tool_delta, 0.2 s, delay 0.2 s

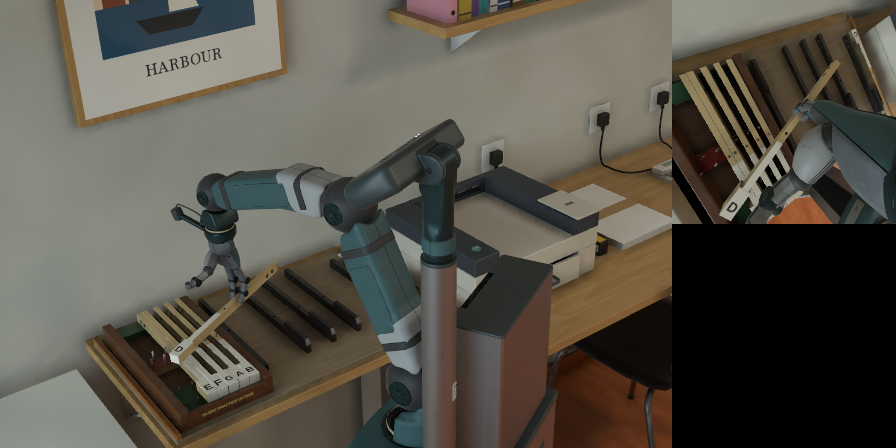R -314 1069 1730, -35 80 -49, 46 60 66, 96, tips 15 -36 106, 23 130 107, 2 131 108. Base. Camera 1233, -2 47 88, 100 5 0

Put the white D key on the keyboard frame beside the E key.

R501457536500468458500t500499499i483498499m516498499 B500500500
